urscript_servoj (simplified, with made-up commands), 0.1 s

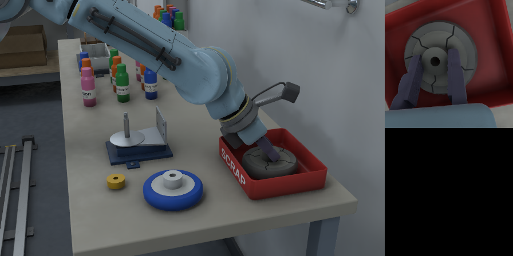R joints 17 35 1 88 9 23 153, 712 -173 46, 62 -8 -78, -13 -99 0, 31. Torso joints 373. Camera 387 -813 435, 24 87 -43, 96 -27 0
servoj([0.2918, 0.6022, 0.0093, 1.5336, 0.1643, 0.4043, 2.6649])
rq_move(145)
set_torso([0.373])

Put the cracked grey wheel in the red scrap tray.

servoj([0.2974, 0.6008, 0.0119, 1.5330, 0.1649, 0.4073, 2.6595])
rq_move(91)
